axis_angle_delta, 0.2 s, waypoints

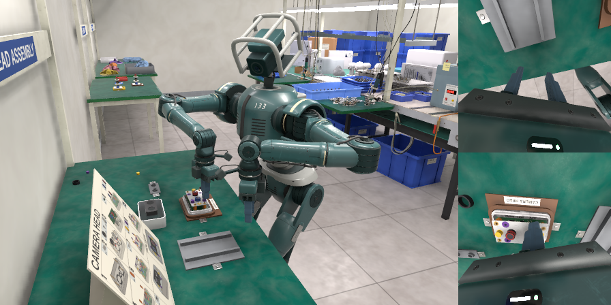R 386 88 864, 1 0 -100, 1 100 0, 0. L 377 318 897, -1 1 -100, -73 -69 -1, 45. Base. Camera 951 1004 1434, -55 -75 -36, -81 59 0

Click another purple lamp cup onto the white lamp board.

right position: 0.0 -0.2 0.4; rotation: -0.31 0.76 -0.57 0.8
left position: 0.2 0.1 -0.1; rotation: -0.35 0.94 0.06 0.1
